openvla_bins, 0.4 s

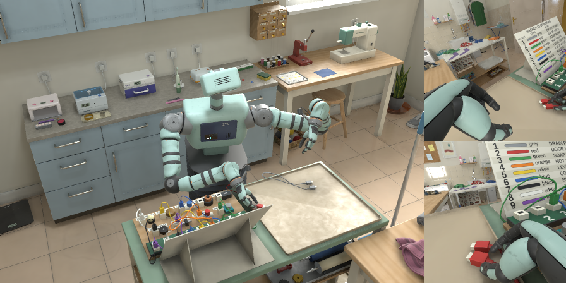R 199 287 1920, 77 63 15, -27 52 -81, 10, tips 13 24 104, 13 57 105, 6 37 62. L 408 33 1895, -48 78 41, -16 -54 83, 16, tips 13 -19 105, 12 -59 105, 5 -36 62. Base. Camera 1320, -2 -84 -55

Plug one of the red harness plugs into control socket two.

136 134 129 128 128 128 41 128 123 129 128 131 129 128 128 129 128 128 128 128 128 128 51 128 128 128 128 128 128 128 128 128 128 128 128
